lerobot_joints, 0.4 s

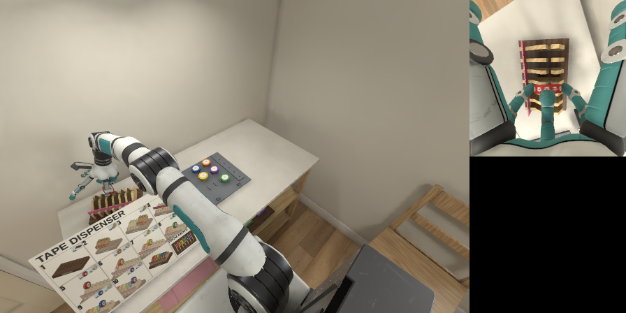R joints -9 63 46 21 66 81, 796 204 908, 6 34 -94, 18 -93 -33, 99, tips 0 -119 127, 112 -37 129, 19 27 148, 12 -17 93, -32 -8 148. Torso joints 647. Base. Camera 5 132 1599, 54 -50 -68, -67 -74 0
{"j1.pos": -9.2, "j2.pos": 63.1, "j3.pos": 45.7, "j4.pos": 21.3, "j5.pos": 65.7, "j6.pos": 81.3, "grip.pos": 62, "thumb_x.pos": 0.0, "thumb_y.pos": -118.5, "thumb_z.pos": 127.0, "index_x.pos": 112.0, "index_y.pos": -36.6, "index_z.pos": 129.2, "middle_x.pos": 18.9, "middle_y.pos": 26.8, "middle_z.pos": 147.8, "ring_x.pos": 12.1, "ring_y.pos": -16.7, "ring_z.pos": 93.1, "little_x.pos": -32.2, "little_y.pos": -7.9, "little_z.pos": 147.7, "t1.pos": 646.8, "forward.pos": 0.0, "left.pos": 0.0, "turn_left.pos": 0.0}

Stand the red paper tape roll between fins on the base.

{"j1.pos": -11.1, "j2.pos": 72.6, "j3.pos": 30.7, "j4.pos": 28.3, "j5.pos": 67.7, "j6.pos": 83.2, "grip.pos": 53, "thumb_x.pos": 0.0, "thumb_y.pos": -117.7, "thumb_z.pos": 127.3, "index_x.pos": 111.9, "index_y.pos": -36.4, "index_z.pos": 128.5, "middle_x.pos": 11.8, "middle_y.pos": 20.7, "middle_z.pos": 144.8, "ring_x.pos": 12.3, "ring_y.pos": -16.5, "ring_z.pos": 93.4, "little_x.pos": -24.0, "little_y.pos": -3.2, "little_z.pos": 144.7, "t1.pos": 646.8, "forward.pos": 0.0, "left.pos": 0.0, "turn_left.pos": 0.0}
